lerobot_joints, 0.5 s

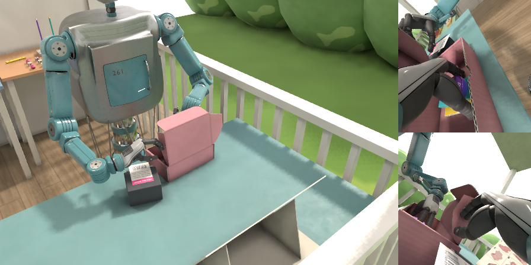R joints 20 15 -11 75 116 -74 -96, 457 -74 887, 16 85 -50, 9 49 87, 29, tips 15 24 124, 20 67 125, 4 69 125. L joints 28 26 -49 102 49 -61 -26, 392 45 776, 1 -2 -100, -31 95 -2, 96, tips 15 8 123, 21 -106 124, 4 -106 125. Torso joints 320. Base. Camera 1355 -551 1628, -67 50 -55, 61 79 -2
{"right_j1.pos": 20.2, "right_j2.pos": 15.1, "right_j3.pos": -10.8, "right_j4.pos": 74.6, "right_j5.pos": 115.6, "right_j6.pos": -74.3, "right_j7.pos": -96.5, "right_grip.pos": 30, "right_thumb_x.pos": 15.1, "right_thumb_y.pos": 24.4, "right_thumb_z.pos": 124.3, "right_index_x.pos": 20.4, "right_index_y.pos": 67.1, "right_index_z.pos": 125.1, "right_middle_x.pos": 4.2, "right_middle_y.pos": 69.2, "right_middle_z.pos": 125.5, "left_j1.pos": 27.6, "left_j2.pos": 26.4, "left_j3.pos": -49.2, "left_j4.pos": 102.4, "left_j5.pos": 48.5, "left_j6.pos": -60.6, "left_j7.pos": -25.9, "left_grip.pos": 100, "left_thumb_x.pos": 15.5, "left_thumb_y.pos": 8.2, "left_thumb_z.pos": 123.4, "left_index_x.pos": 21.2, "left_index_y.pos": -105.6, "left_index_z.pos": 124.2, "left_middle_x.pos": 4.2, "left_middle_y.pos": -105.5, "left_middle_z.pos": 125.3, "t1.pos": 319.8, "forward.pos": 0.0, "left.pos": 0.0, "turn_left.pos": 0.0}

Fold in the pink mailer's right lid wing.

{"right_j1.pos": 25.0, "right_j2.pos": 9.8, "right_j3.pos": -14.4, "right_j4.pos": 69.1, "right_j5.pos": 112.7, "right_j6.pos": -71.2, "right_j7.pos": -97.8, "right_grip.pos": 32, "right_thumb_x.pos": 15.4, "right_thumb_y.pos": 24.7, "right_thumb_z.pos": 124.3, "right_index_x.pos": 22.0, "right_index_y.pos": 70.4, "right_index_z.pos": 125.6, "right_middle_x.pos": 4.2, "right_middle_y.pos": 70.0, "right_middle_z.pos": 125.5, "left_j1.pos": 27.9, "left_j2.pos": 26.1, "left_j3.pos": -49.7, "left_j4.pos": 101.4, "left_j5.pos": 48.1, "left_j6.pos": -61.5, "left_j7.pos": -25.6, "left_grip.pos": 100, "left_thumb_x.pos": 15.5, "left_thumb_y.pos": 6.6, "left_thumb_z.pos": 123.8, "left_index_x.pos": 21.1, "left_index_y.pos": -106.0, "left_index_z.pos": 124.2, "left_middle_x.pos": 4.2, "left_middle_y.pos": -102.5, "left_middle_z.pos": 126.2, "t1.pos": 319.5, "forward.pos": 0.0, "left.pos": 0.2, "turn_left.pos": 0.0}
